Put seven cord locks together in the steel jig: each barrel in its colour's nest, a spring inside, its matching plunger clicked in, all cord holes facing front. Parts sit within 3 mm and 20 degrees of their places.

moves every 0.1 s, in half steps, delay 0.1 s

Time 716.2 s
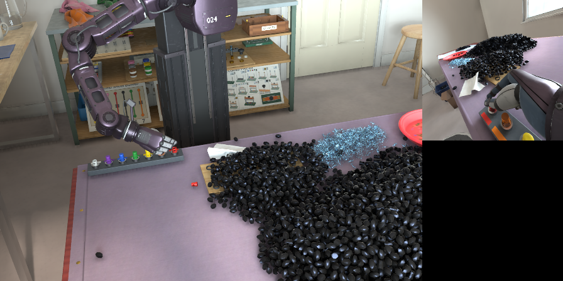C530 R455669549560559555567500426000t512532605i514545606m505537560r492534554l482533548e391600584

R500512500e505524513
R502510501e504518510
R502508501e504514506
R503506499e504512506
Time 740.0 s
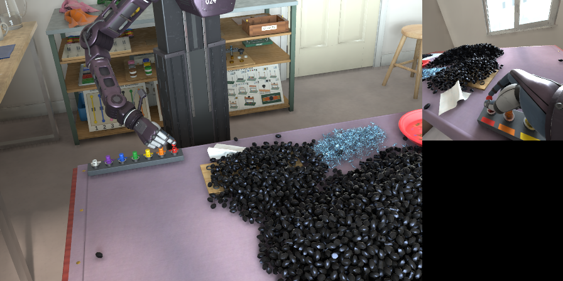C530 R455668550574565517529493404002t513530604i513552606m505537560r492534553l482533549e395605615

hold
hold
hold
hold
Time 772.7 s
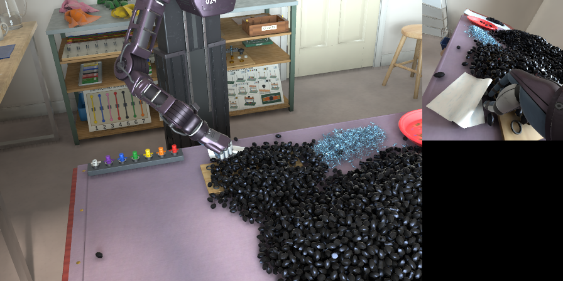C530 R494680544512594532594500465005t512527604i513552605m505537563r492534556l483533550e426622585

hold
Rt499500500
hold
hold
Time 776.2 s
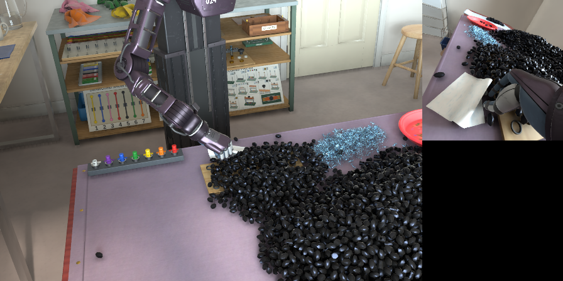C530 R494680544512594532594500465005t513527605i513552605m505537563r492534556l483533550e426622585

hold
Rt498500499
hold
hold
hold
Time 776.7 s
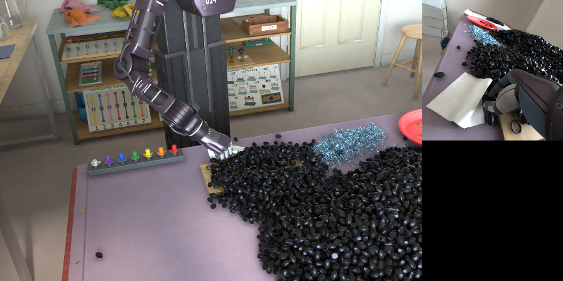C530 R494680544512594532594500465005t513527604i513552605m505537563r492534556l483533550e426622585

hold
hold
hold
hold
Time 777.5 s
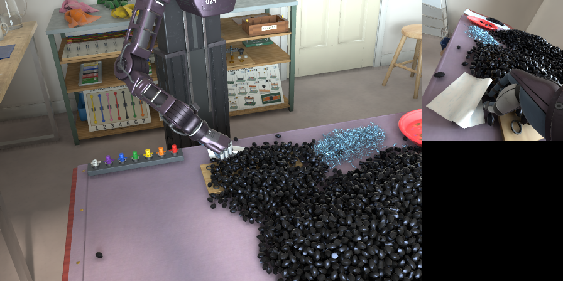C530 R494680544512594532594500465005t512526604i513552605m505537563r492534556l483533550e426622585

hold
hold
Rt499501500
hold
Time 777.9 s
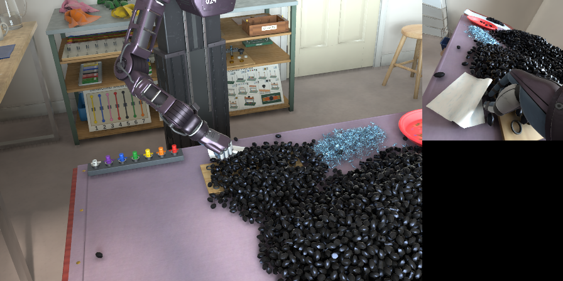C530 R494680544512594532594500465006t512526605i513552605m505537563r492534556l483533550e426622585

hold
hold
hold
hold
hold
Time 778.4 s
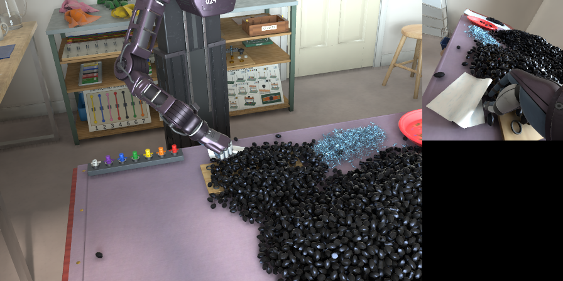C530 R494680544512594532594500465005t512527605i513552605m505537563r492534556l483533550e426622585

hold
hold
Rt499501499
hold
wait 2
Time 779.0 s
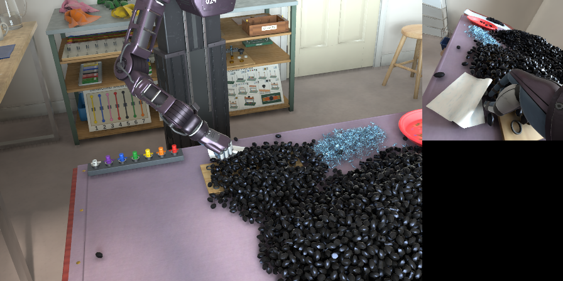C530 R494680544512594532594500465005t512527604i513552605m505537563r492534556l483533550e426622585

hold
hold
Rt500501501
hold
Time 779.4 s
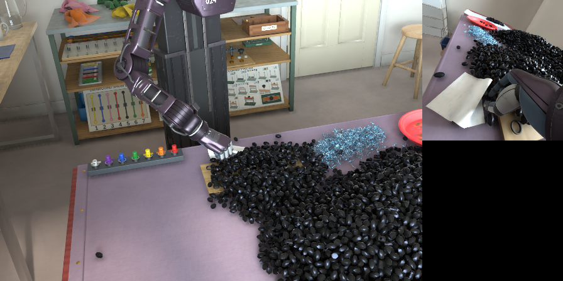C530 R494680544512594532594500465005t513527604i513552605m505537563r492534556l483533550e426622585

hold
hold
Rt499500500
Rt498500500
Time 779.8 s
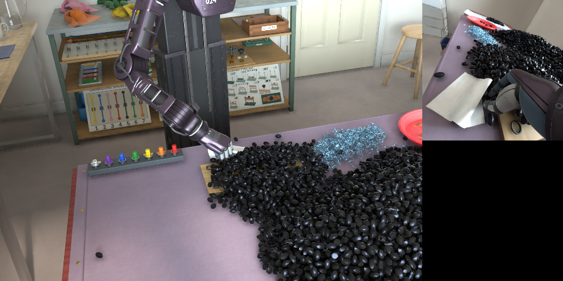C530 R494680544512594532594500465005t513527605i513552605m505537563r492534556l483533550e426622585

hold
Rt498500499
R506500501t498500499
R514498502497496501500
R520498504496492500500t499499500i500501500
R519500506496486500500t499499500
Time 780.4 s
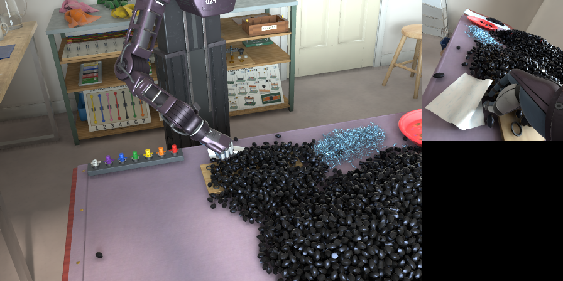C530 R495680544511594531594500467006t513526604i513552605m505537563r492534556l483533550e427622585

R517504505496480500500t499498500i500502500
R513506505496472500500
R510506507495466502500t498498499i499503500
R506506507495466502500i499503500
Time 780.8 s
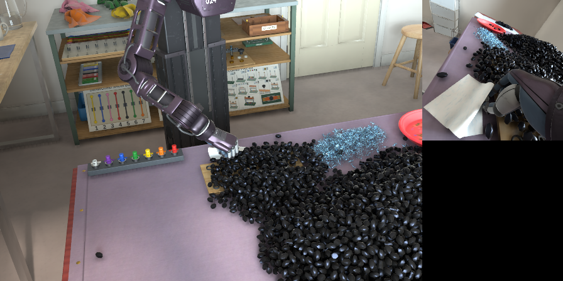C530 R498680545506595529598500482009t513523605i513552605m505537563r492534556l483533550e431621581

R504506506496468500500i499503500
R502506505498474499500t498500500i500503500
R500502500500482500500t498501500
R496500498i500501500
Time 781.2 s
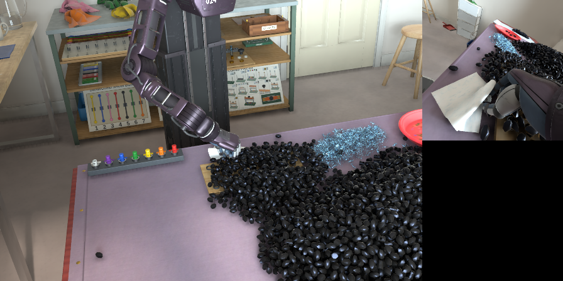C530 R498681546500596528600500502011t513522604i513555605m505537563r492534556l483533550e434621578

R492500499
R492500499
R492500499t500500501
R492500499
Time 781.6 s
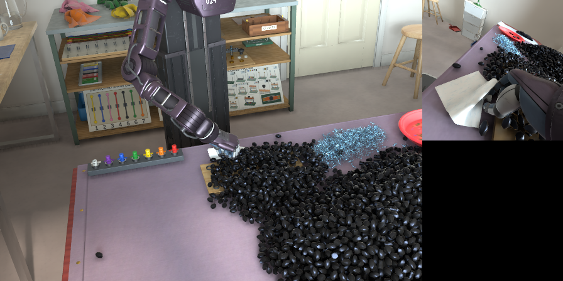C530 R497681546499596528600500504010t511524604i513555605m505537563r492534556l483533550e433620578

hold
hold
hold
Ri500499500
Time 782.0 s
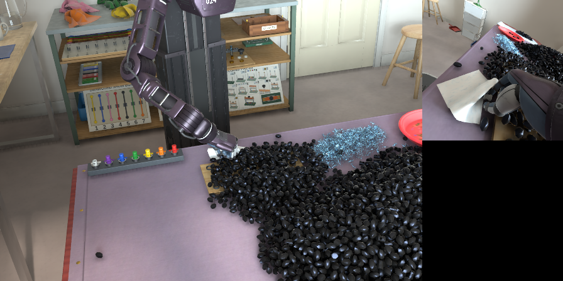C530 R496681545499596528600500504008t512525604i513555605m505537563r492534556l483533550e432620578

Rt501498500
hold
Rt501497501
hold
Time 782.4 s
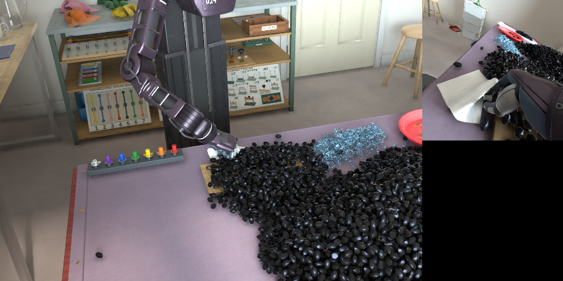C530 R496681545499596528600500504009t513525604i513554605m505537563r492534556l483533550e432620578

hold
hold
R500502500t500497500
hold
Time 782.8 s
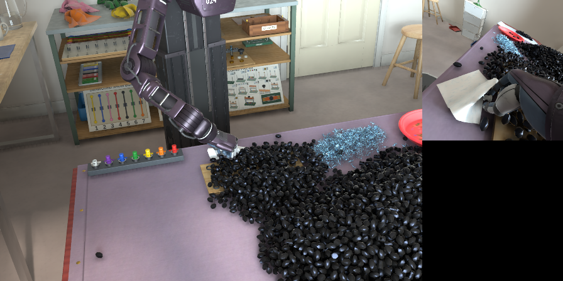C530 R496681545499596528600500504009t513524605i513554605m505537563r492534556l483533550e432620578

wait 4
Rt499497500
hold
hold
hold
Rt499501500i500499500m501500499
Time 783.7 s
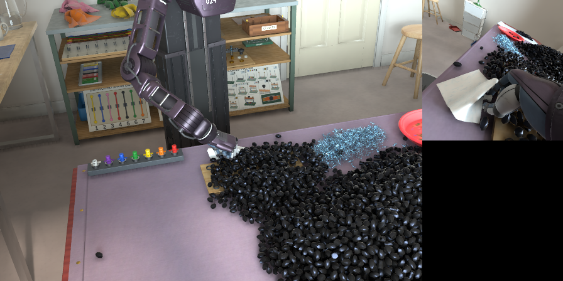C530 R496681545499596528600500504010t513523604i513554605m505537563r492534556l483533550e433620578

Rm501500498r499500499l500500499
Rt500502500r499500498
Ri500499500l500500498
Rm500500499
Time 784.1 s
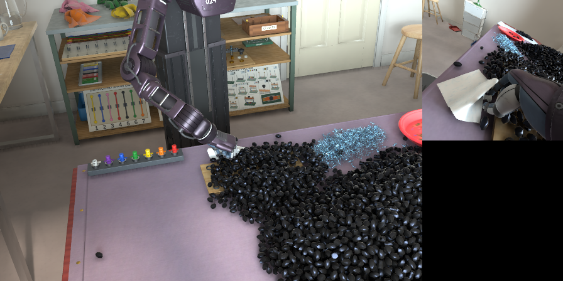C530 R495681545499596528600500504009t513524604i513553605m506537561r491534554l482533549e432620578

Rt499500500i499501500m500500502r500500501l500500501
Rm500500502
hold
Ri500501500r500500501
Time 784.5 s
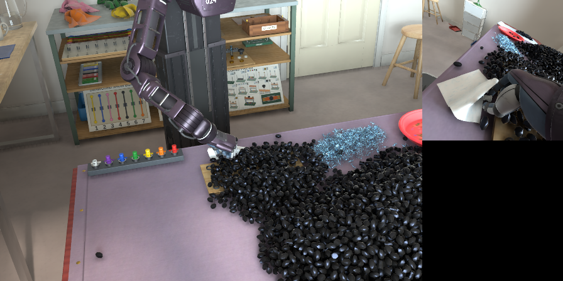C530 R495681545499596528600500504009t513524604i513554605m506537562r491534555l482533550e432620578

hold
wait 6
Rt498501500
Rt498501501
hold
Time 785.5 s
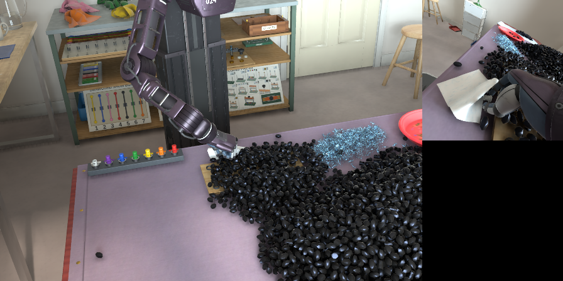C530 R495681545499596528600500504010t513524605i513555605m506537563r491534556l482533550e432620578

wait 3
Rt498500499
Rt498499499
Rt498500499
hold
hold
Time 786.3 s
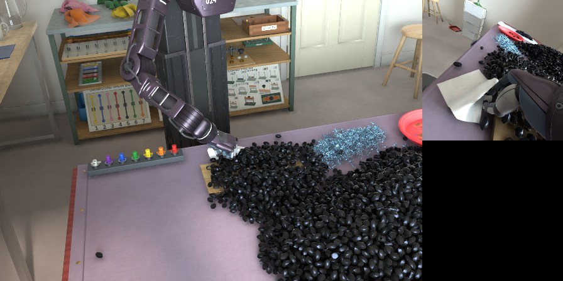C530 R495681545499596528600500504010t513524604i513555605m506537563r491534556l482533550e432620578

hold
hold
hold
hold
hold
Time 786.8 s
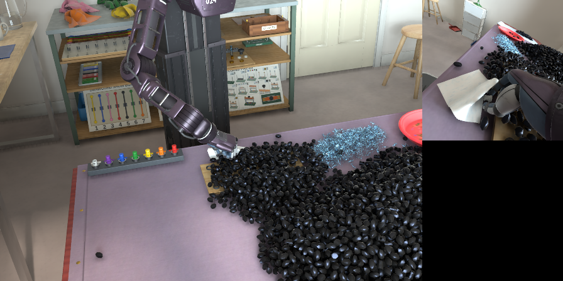C530 R495681545499596528600500504010t513524604i513555605m506537563r491534556l482533550e432620578

hold
hold
hold
hold
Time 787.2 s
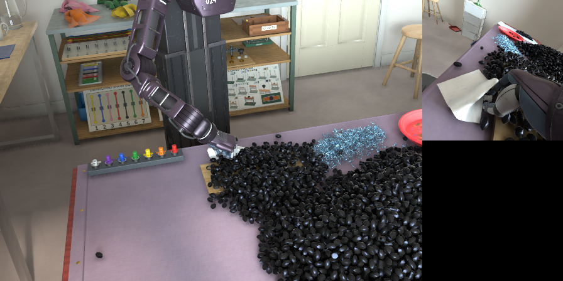C530 R495681545499596528600500504010t513524604i513555605m506537563r491534556l482533550e432620578

hold
hold
hold
hold
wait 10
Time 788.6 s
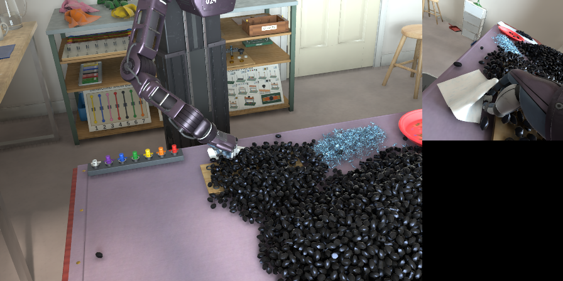C530 R495681545499596528600500504010t513524604i513555605m506537563r491534556l482533550e432620578

hold
hold
hold
hold
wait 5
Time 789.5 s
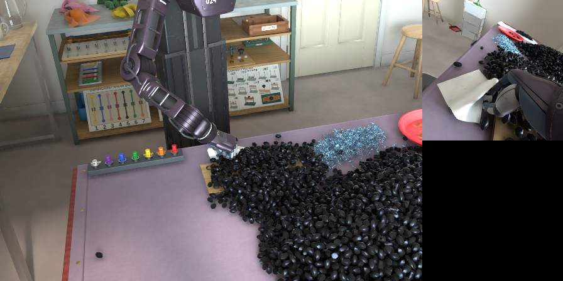C530 R495681545499596528600500504010t513524604i513555605m506537563r491534556l482533550e432620578

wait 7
Rt497501500
hold
hold
hold
Rt498501500
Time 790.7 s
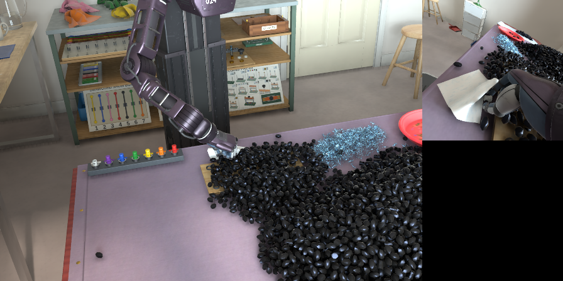C530 R495681545499596528600500504009t512524605i513555605m506537563r491534556l482533550e432620578

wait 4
R503500503496484498500
R504498506493470497500e508490482
R504498506490462498500e505484472
R503500503490464498500e504482469
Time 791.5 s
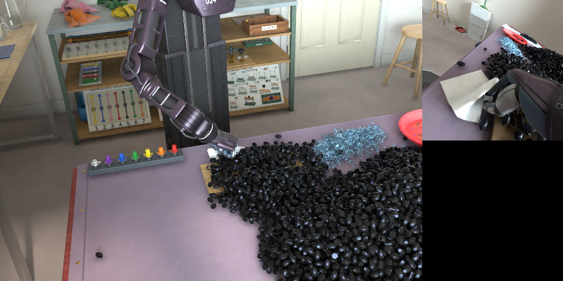C530 R496681546496597524599499517009t511524605i513555605m506537563r491534556l482533550e433618575

R501500503494476499500t501499500
R501500503t501499500e499490487
Re499492493
Rt501499500
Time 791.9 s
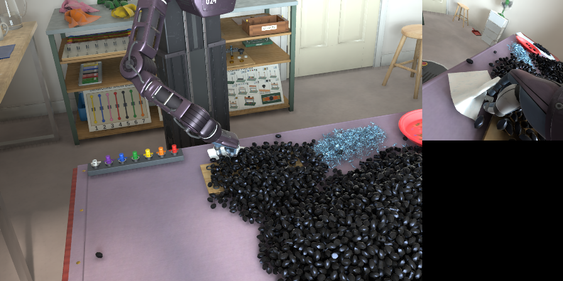C530 R496681546493598520595500531009t512524605i513555605m506537563r491534556l482533550e433616571

Rt501499500
Rt501499500
hold
hold
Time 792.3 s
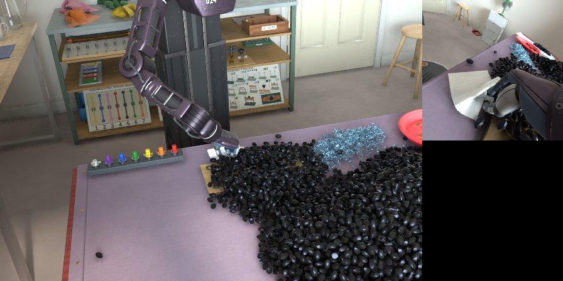C530 R496681546493598520595500531010t513524605i513555605m506537563r491534556l482533550e434616571

hold
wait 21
R504500502t500505500i500496500
hold
Rt500505500i501496500
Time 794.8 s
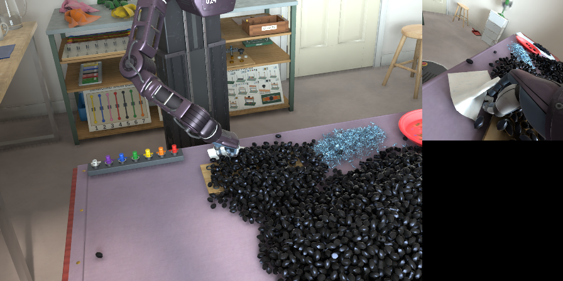C530 R496681546494598520595500531006t513526605i513552605m506537563r491534556l482533550e434616571

Rt500505500i501495500
Rt500505500
Rt499505500i500495500
Rt500504499i500497499m500500499r500500499
